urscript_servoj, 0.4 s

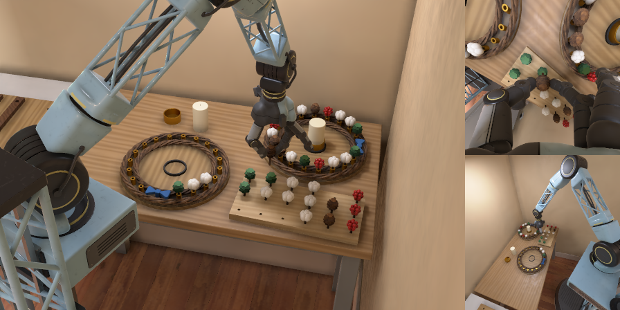R joints 26 45 20 105 -25 35 42, 701 -120 149, -1 0 -100, 85 -53 0, 23, tips 0 -23 175, 30 106 171, 0 23 177, -30 106 171. Torso joints 623. Base. Camera -499 -821 1271, 63 44 -64, 57 -82 1
servoj([0.4479, 0.7910, 0.3472, 1.8303, -0.4420, 0.6027, 0.7377])
rq_move(217)
set_thumb([0.000, -0.023, 0.175])
set_index([0.030, 0.106, 0.171])
set_middle([0.000, 0.023, 0.177])
set_ring([-0.030, 0.106, 0.171])
set_torso([0.623])
set_base([0.000, 0.000, 0.0000])

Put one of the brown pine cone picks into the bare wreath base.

servoj([0.3002, 0.7492, 0.3372, 1.9365, -0.4472, 0.5382, 0.9067])
rq_move(242)
set_thumb([0.000, -0.002, 0.167])
set_index([0.030, 0.101, 0.174])
set_middle([0.000, -0.011, 0.162])
set_ring([-0.030, 0.101, 0.174])
set_base([0.000, 0.000, 0.0003])
